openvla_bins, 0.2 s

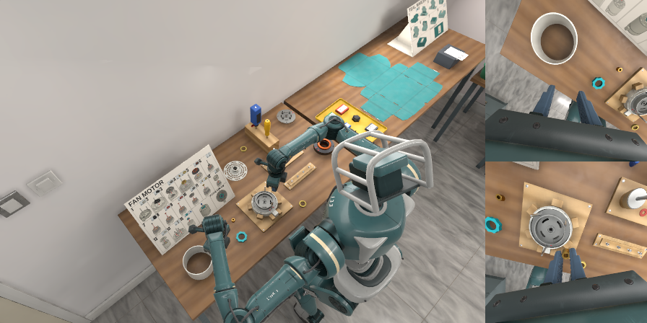R 141 110 1416, 5 58 82, 34 -78 53, 15. L -87 326 1227, 4 58 82, 44 -74 50, 43. Base. Camera 2147, -4 -57 -82

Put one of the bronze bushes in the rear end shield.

103 147 133 128 128 128 0 128 128 128 128 128 128 99 128 128 128
